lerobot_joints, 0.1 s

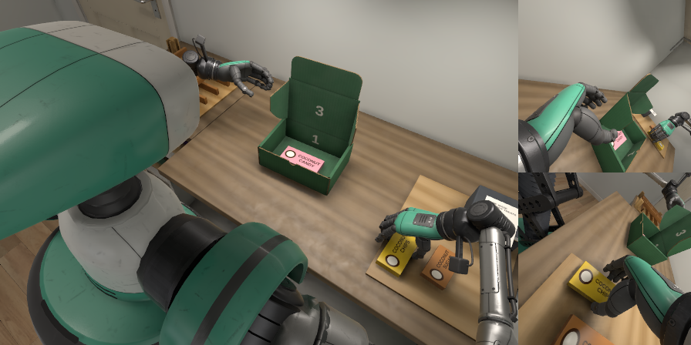R joints 34 69 -36 90 109 -80 -85, 419 -343 888, 0 0 -100, -3 100 0, 63, tips 16 9 125, 21 96 127, 3 78 126, -12 82 122, -27 85 109. L joints 40 40 -22 74 117 -63 7, 576 182 1041, -21 -94 -27, -97 23 -2, 60, tips 15 -10 124, 21 -84 125, 4 -84 125, -12 -85 121, -28 -87 110. Torso joints 292. Base. Camera -38 -303 1610, 48 40 -78, 59 -80 -5
{"right_j1.pos": 33.7, "right_j2.pos": 69.3, "right_j3.pos": -36.1, "right_j4.pos": 90.3, "right_j5.pos": 108.6, "right_j6.pos": -79.7, "right_j7.pos": -84.5, "right_grip.pos": 66, "right_thumb_x.pos": 16.1, "right_thumb_y.pos": 8.7, "right_thumb_z.pos": 124.5, "right_index_x.pos": 20.6, "right_index_y.pos": 95.5, "right_index_z.pos": 127.1, "right_middle_x.pos": 3.1, "right_middle_y.pos": 77.7, "right_middle_z.pos": 126.3, "right_ring_x.pos": -12.2, "right_ring_y.pos": 82.2, "right_ring_z.pos": 121.9, "right_little_x.pos": -27.3, "right_little_y.pos": 84.6, "right_little_z.pos": 109.3, "left_j1.pos": 40.4, "left_j2.pos": 40.1, "left_j3.pos": -21.5, "left_j4.pos": 73.7, "left_j5.pos": 117.0, "left_j6.pos": -63.1, "left_j7.pos": 6.5, "left_grip.pos": 62, "left_thumb_x.pos": 15.2, "left_thumb_y.pos": -9.5, "left_thumb_z.pos": 124.2, "left_index_x.pos": 21.0, "left_index_y.pos": -84.0, "left_index_z.pos": 125.3, "left_middle_x.pos": 4.3, "left_middle_y.pos": -84.2, "left_middle_z.pos": 125.0, "left_ring_x.pos": -12.3, "left_ring_y.pos": -85.0, "left_ring_z.pos": 121.3, "left_little_x.pos": -27.7, "left_little_y.pos": -87.0, "left_little_z.pos": 109.6, "t1.pos": 291.6, "forward.pos": 0.0, "left.pos": 0.0, "turn_left.pos": 0.0}

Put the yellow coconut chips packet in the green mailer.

{"right_j1.pos": 33.8, "right_j2.pos": 69.3, "right_j3.pos": -36.1, "right_j4.pos": 90.3, "right_j5.pos": 108.6, "right_j6.pos": -79.8, "right_j7.pos": -84.5, "right_grip.pos": 69, "right_thumb_x.pos": 16.1, "right_thumb_y.pos": 6.7, "right_thumb_z.pos": 124.5, "right_index_x.pos": 20.6, "right_index_y.pos": 98.5, "right_index_z.pos": 127.1, "right_middle_x.pos": 3.1, "right_middle_y.pos": 79.7, "right_middle_z.pos": 126.3, "right_ring_x.pos": -12.2, "right_ring_y.pos": 85.2, "right_ring_z.pos": 121.9, "right_little_x.pos": -27.3, "right_little_y.pos": 86.6, "right_little_z.pos": 109.3, "left_j1.pos": 40.4, "left_j2.pos": 40.1, "left_j3.pos": -21.5, "left_j4.pos": 73.7, "left_j5.pos": 116.9, "left_j6.pos": -63.1, "left_j7.pos": 6.5, "left_grip.pos": 62, "left_thumb_x.pos": 15.3, "left_thumb_y.pos": -9.2, "left_thumb_z.pos": 124.2, "left_index_x.pos": 20.9, "left_index_y.pos": -84.0, "left_index_z.pos": 125.3, "left_middle_x.pos": 4.3, "left_middle_y.pos": -84.1, "left_middle_z.pos": 125.0, "left_ring_x.pos": -13.0, "left_ring_y.pos": -85.5, "left_ring_z.pos": 121.3, "left_little_x.pos": -27.8, "left_little_y.pos": -86.8, "left_little_z.pos": 109.6, "t1.pos": 291.6, "forward.pos": 0.0, "left.pos": 0.0, "turn_left.pos": 0.0}
